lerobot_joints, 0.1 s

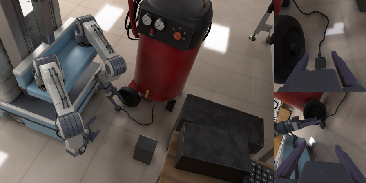R joints 42 86 110 -123 -55 53, 496 -154 149, 3 90 -43, 36 -40 -84, 80. L joints -36 89 133 21 -74 24, 548 89 87, 58 -1 -81, -1 -100 0, 60. Torso joints 155. Camera 850 -788 1317, -14 64 -76, 94 34 11
{"right_j1.pos": 42.0, "right_j2.pos": 85.9, "right_j3.pos": 110.5, "right_j4.pos": -122.7, "right_j5.pos": -55.0, "right_j6.pos": 52.9, "right_grip.pos": 100, "left_j1.pos": -36.4, "left_j2.pos": 89.3, "left_j3.pos": 133.4, "left_j4.pos": 20.7, "left_j5.pos": -74.0, "left_j6.pos": 24.2, "left_grip.pos": 75, "t1.pos": 154.6}

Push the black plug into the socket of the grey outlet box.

{"right_j1.pos": 42.0, "right_j2.pos": 86.0, "right_j3.pos": 110.4, "right_j4.pos": -122.6, "right_j5.pos": -55.0, "right_j6.pos": 52.9, "right_grip.pos": 100, "left_j1.pos": -37.0, "left_j2.pos": 92.6, "left_j3.pos": 130.4, "left_j4.pos": 20.9, "left_j5.pos": -74.1, "left_j6.pos": 24.7, "left_grip.pos": 75, "t1.pos": 154.5}
